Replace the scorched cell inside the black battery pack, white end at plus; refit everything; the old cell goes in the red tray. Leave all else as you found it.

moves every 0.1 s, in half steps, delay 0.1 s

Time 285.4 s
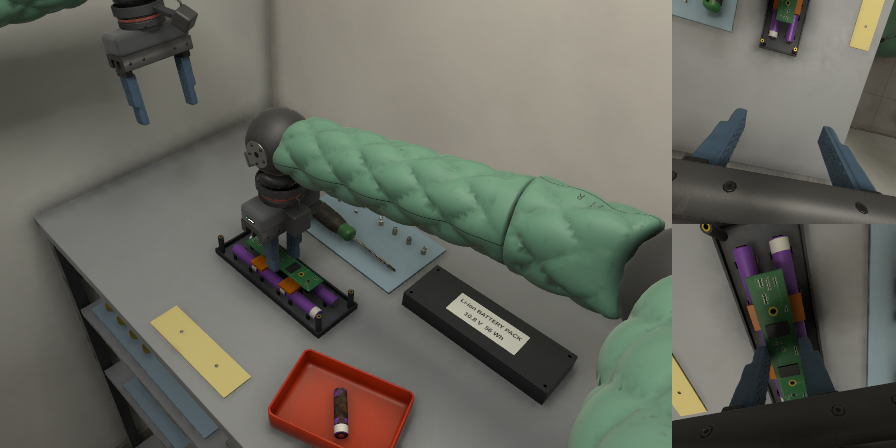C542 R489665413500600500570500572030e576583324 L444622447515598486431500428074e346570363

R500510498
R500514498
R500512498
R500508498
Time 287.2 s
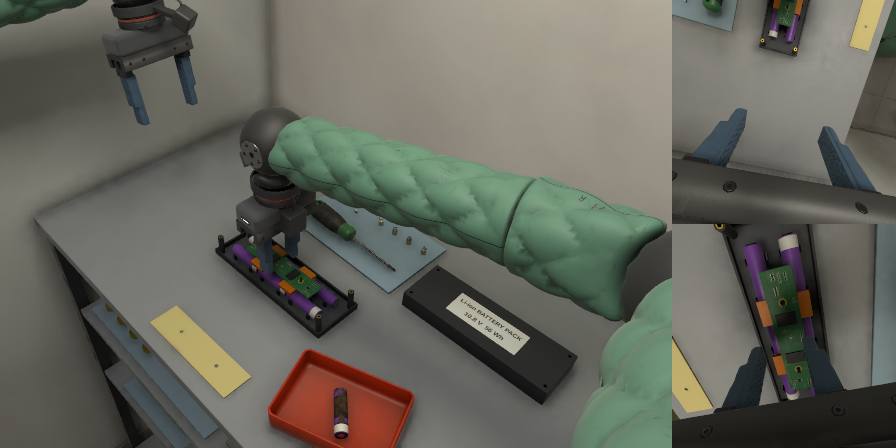C542 R487663410500600500570500572039e576583324 L444622447515598486431500428074e346570363

R433490417
R425498406
R425502406500498500500
R428510412e475522509
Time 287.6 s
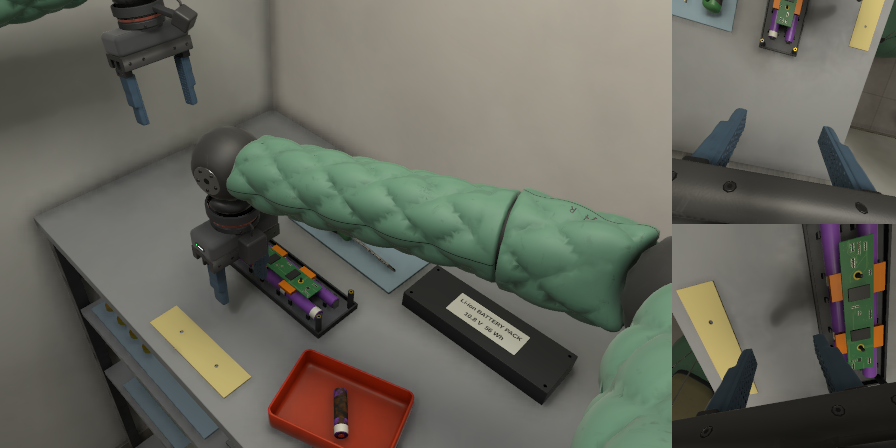C542 R473662394500600500570500572059e577584323 L444622447515598486431500428074e346570363

R438514422
R457512445
R472510462
R488504482
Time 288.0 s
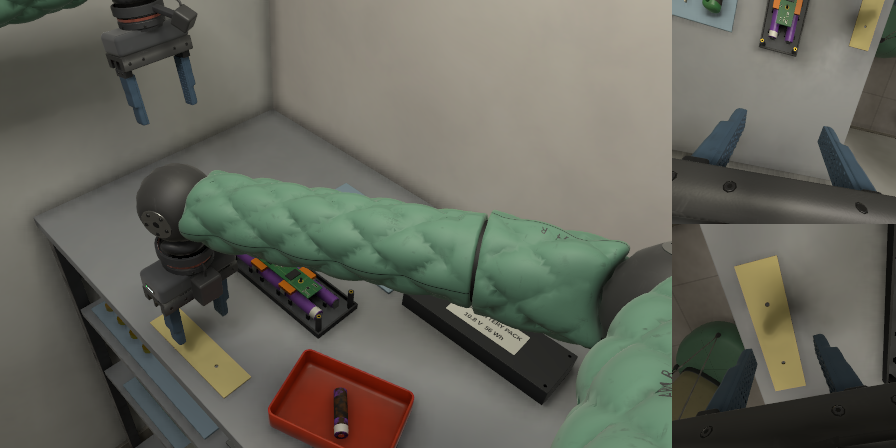C542 R462665380500600500569500572059e574588324 L444622447515598486431500428074e346570363

R497500493
hold
hold
R500504498
R500512498
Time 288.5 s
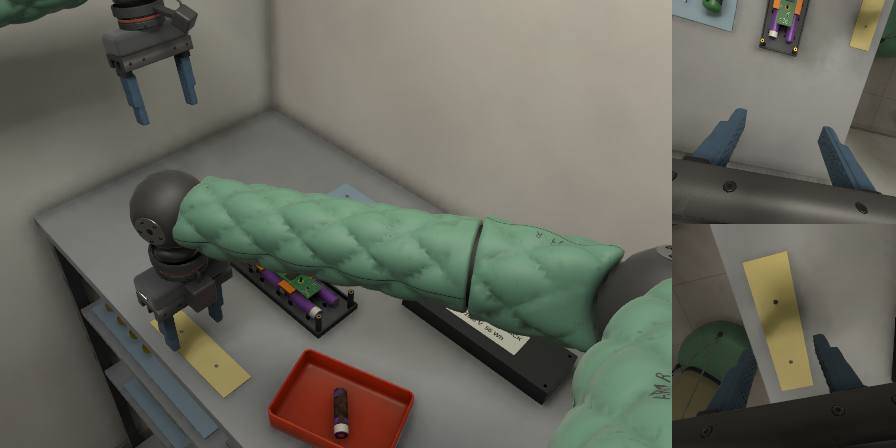C542 R461665379500600500569500572059e573589324 L444622447515598486431500428074e346570363

R500524498
R502532498
R502536498
R500534498
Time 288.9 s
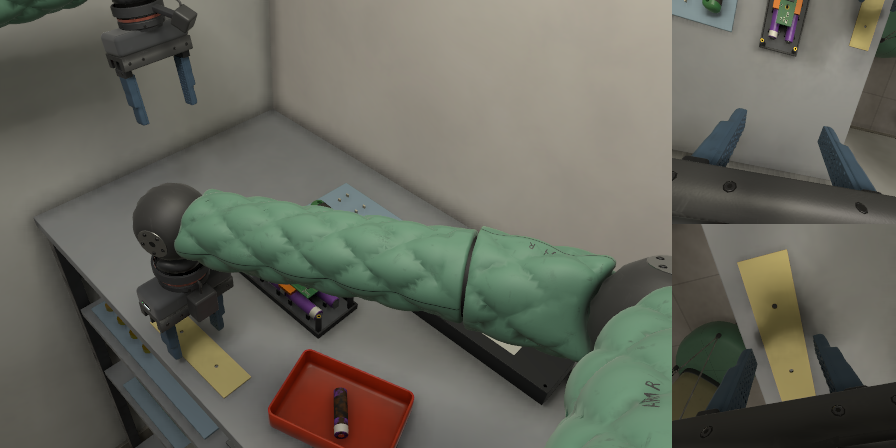C542 R461671379500600500569500572059e572591323 L444622447515598486431500428074e346570363

R500522498
R500512498
hold
hold
